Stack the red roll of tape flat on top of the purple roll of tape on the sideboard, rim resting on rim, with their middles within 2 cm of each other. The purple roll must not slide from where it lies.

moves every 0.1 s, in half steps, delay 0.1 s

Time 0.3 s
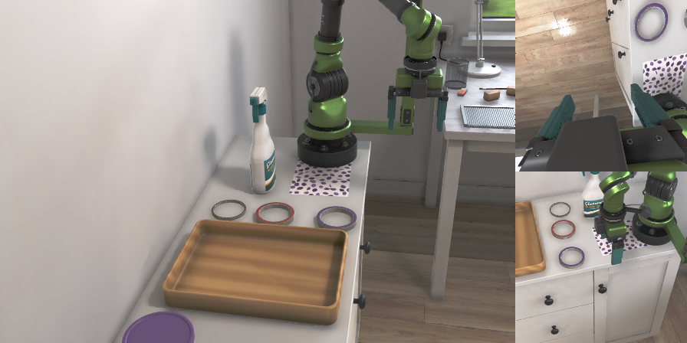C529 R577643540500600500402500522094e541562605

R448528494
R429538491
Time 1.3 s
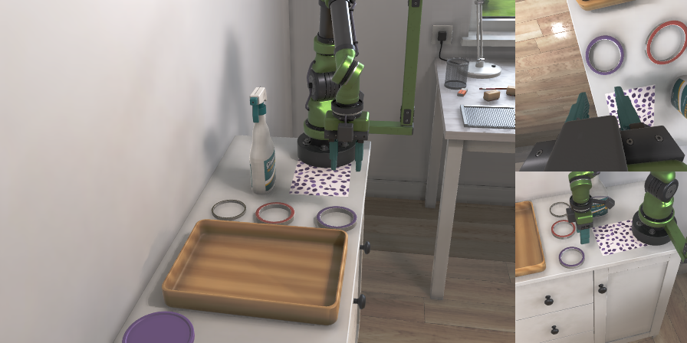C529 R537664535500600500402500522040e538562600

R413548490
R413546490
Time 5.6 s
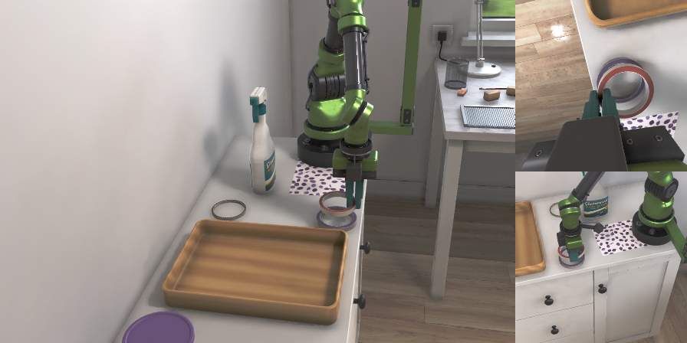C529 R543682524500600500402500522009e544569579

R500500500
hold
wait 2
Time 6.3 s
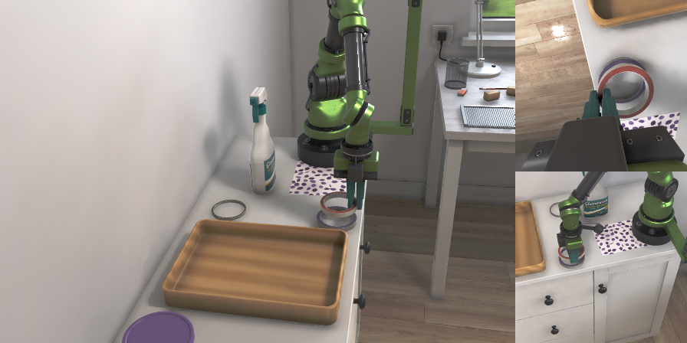C529 R543684524500600500402500522009e544570577

R498528500e510512481
R500522500
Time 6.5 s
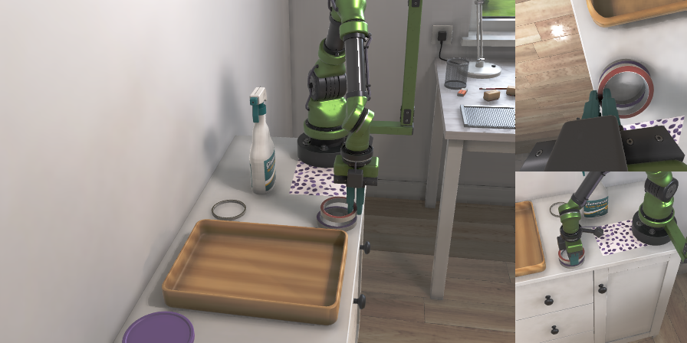C529 R543687524500600500402500522009e545572575

R500514500
hold
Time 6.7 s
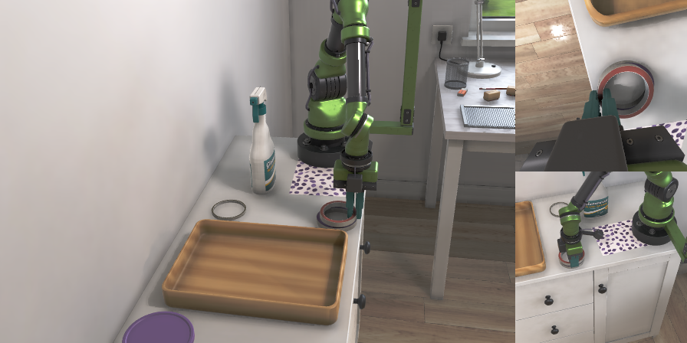C529 R543689524500600500402500522009e546572574

hold
hold
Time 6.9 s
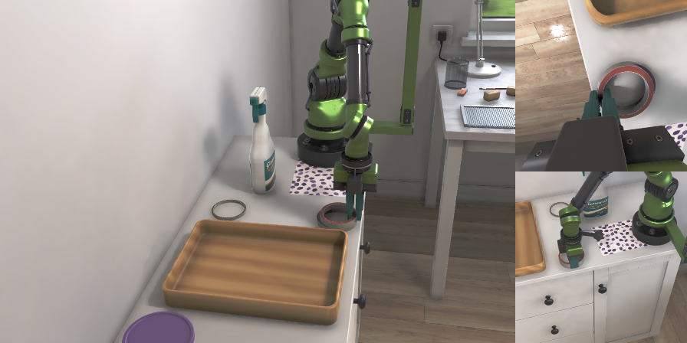C529 R543689524500600500402500522009e546572574

R502500500500500500523
hold
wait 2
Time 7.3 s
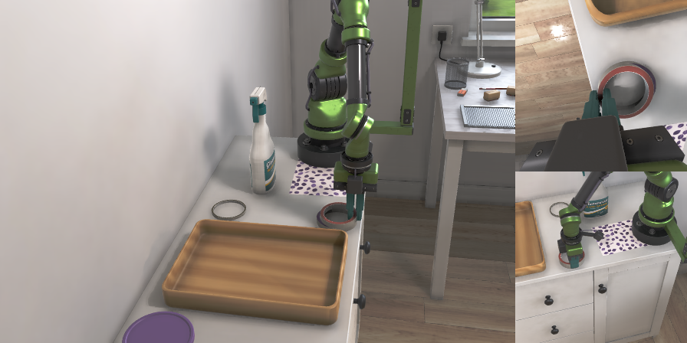C529 R543689524500600500402500522014e546572574

hold
hold
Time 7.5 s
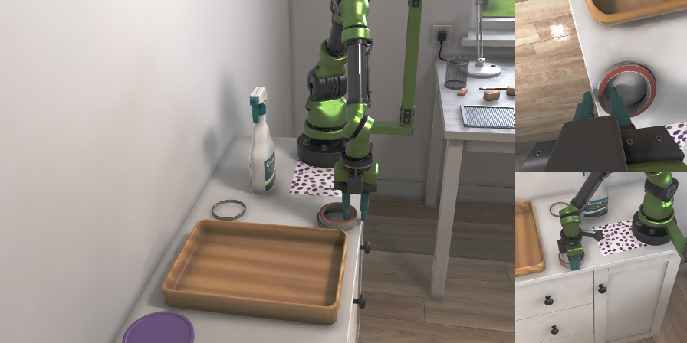C529 R543690524500600500402500522032e546572574

R498488500500500500521
R500464500
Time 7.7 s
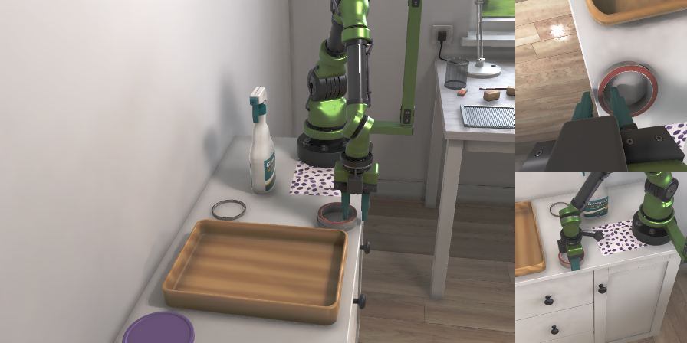C529 R543689524500600500402500522039e546572575

R500438500500500500527
R500420500
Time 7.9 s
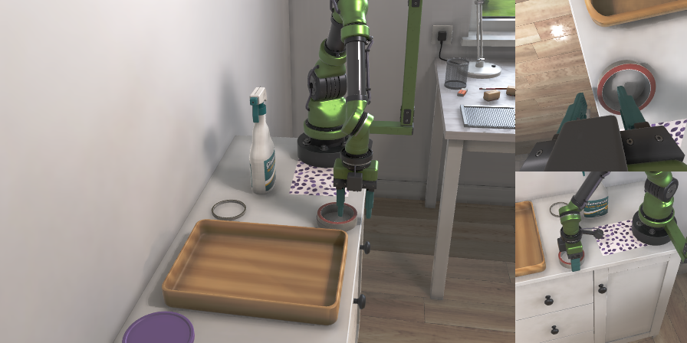C529 R543684524500600500402500522060e545570579

R500416500500500500527
R500422500
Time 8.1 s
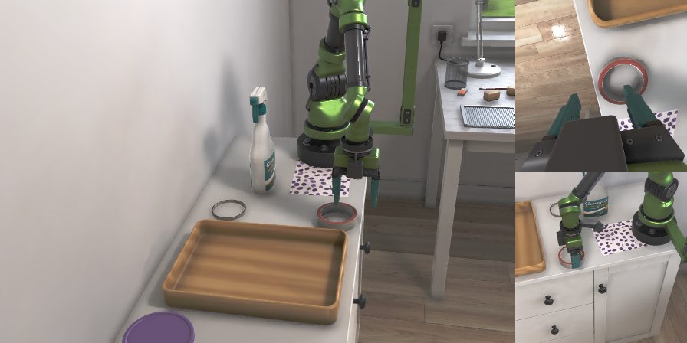C529 R543675524500600500402500522080e543567585

R500446500
R500476500
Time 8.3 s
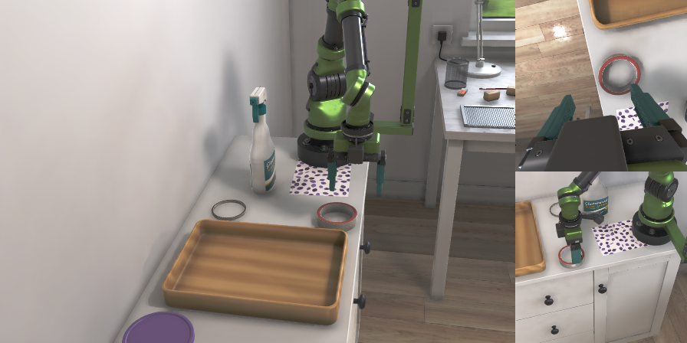C529 R543667524500600500402500522094e542565589

hold
hold
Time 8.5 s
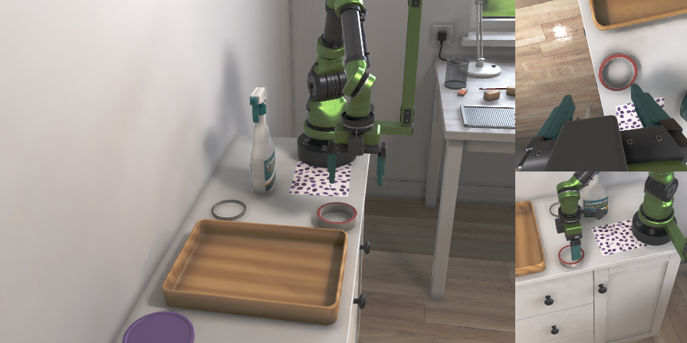C529 R543666524500600500402500522094e542565589

hold
hold
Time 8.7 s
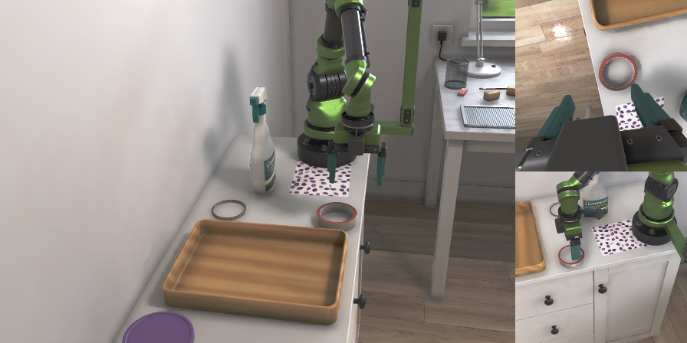C529 R543666524500600500402500522094e542565589

hold
hold
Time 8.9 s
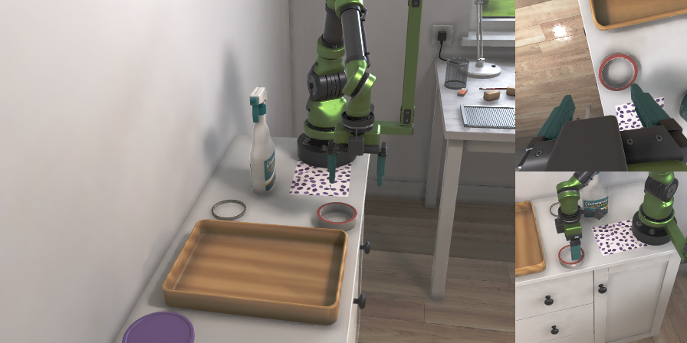C529 R543666524500600500402500522094e542565589

hold
hold
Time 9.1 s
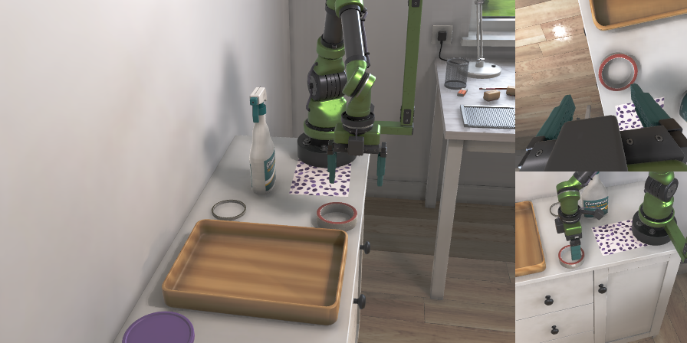C529 R543666524500600500402500522094e542565589

hold
hold
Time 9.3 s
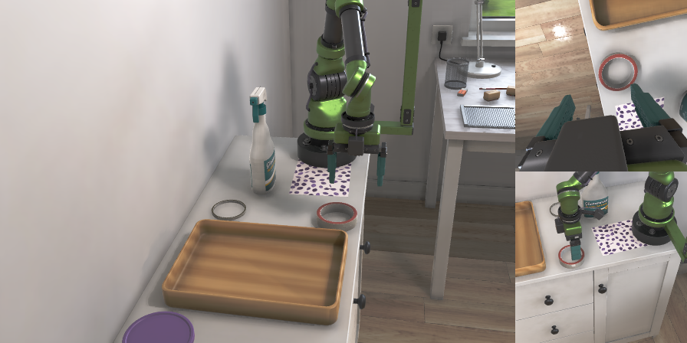C529 R543666524500600500402500522094e542565589

done
